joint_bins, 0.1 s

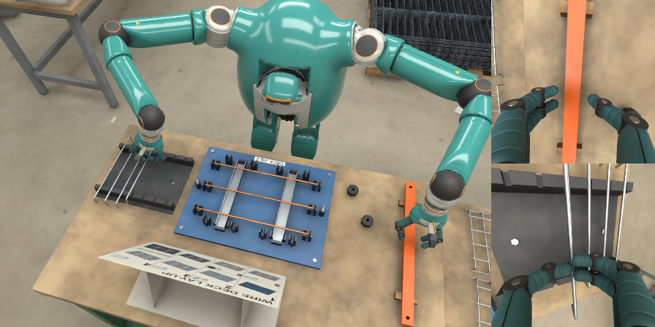R joints 87 82 -86 112 -99 87 -39, 421 -391 77, 0 -32 -95, -1 -95 32, 0, tips 0 -9 129, 12 7 130, -12 7 130. L joints 55 84 -50 91 -93 74 -70, 486 465 58, 16 0 -99, 0 -100 0, 44, tips 0 31 145, 12 -30 147, -12 -30 147. Torso joints 477. Base. Camera 1001 147 1045, -54 -18 -82, -26 96 -4

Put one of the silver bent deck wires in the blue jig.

131 119 131 131 131 134 139 1 128 128 128 128 128 128 128 128 128 128 128 128 128 128 128 128 88 128 128 128 128 128 128 128 128 128 128 128 128 128
